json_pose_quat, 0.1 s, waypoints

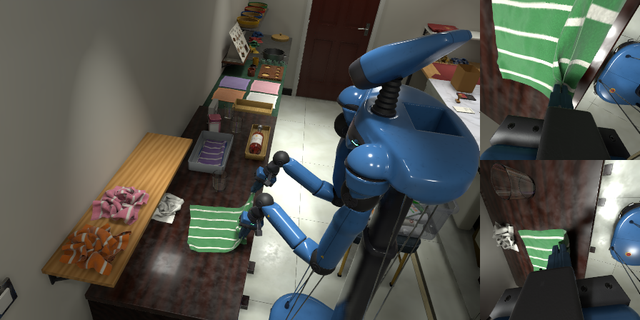R 426 -239 138, 47 0 -88, -87 -16 -46, 2. L 440 -1 66, 34 1 -94, -93 -16 -34, 3. Base. Camera 350 1118 1247, 9 -82 -57, -98 -17 7
{"right": {"position": [0.426, -0.239, 0.138], "rotation": [0.156, -0.740, 0.628, -0.183], "gripper": 0.002}, "left": {"position": [0.440, -0.001, 0.066], "rotation": [0.116, -0.750, 0.638, -0.131], "gripper": 0.003}, "base": [0.000, 0.000, 0.000]}

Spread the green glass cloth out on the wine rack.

{"right": {"position": [0.407, -0.243, 0.107], "rotation": [0.159, -0.740, 0.627, -0.187], "gripper": 0.005}, "left": {"position": [0.429, -0.004, 0.050], "rotation": [0.108, -0.756, 0.633, -0.127], "gripper": 0.000}}
